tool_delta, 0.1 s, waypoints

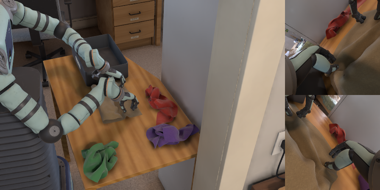R -63 1063 1218, 3 100 2, 86 -4 50, 24, tips 13 21 105, 18 58 105, 3 58 105. L -125 1065 1376, 4 100 0, -98 4 -18, 11, tips 13 -30 103, 18 -53 104, 4 -56 105. Base. Camera 1877, 0 63 78, 100 0 0

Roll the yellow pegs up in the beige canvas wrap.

R500499504500500500510t500491501i500501500m500501500 L500500502499500501505t499506501i500498501m500500500
